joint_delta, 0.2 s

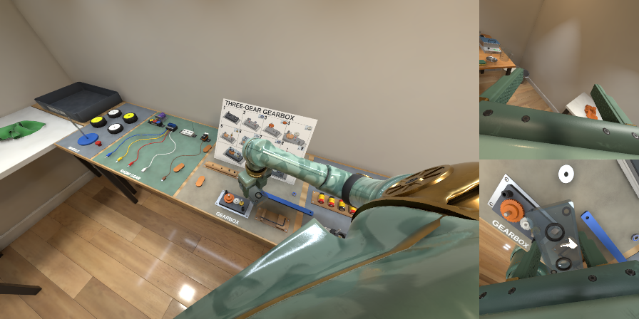R joints 19 41 -32 117 93 -131 -92, 355 -254 97, -1 1 -100, 5 -100 -1, 58. L joints 67 24 43 139 109 121 -59, 222 634 610, 32 95 -7, 91 -28 29, 110. Torso joints 427. Base. Head -31 48. Camera 106 -41 640, 57 -34 -75, -52 -85 0

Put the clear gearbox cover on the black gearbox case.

R528471473483499486430491 B500500500 E501500
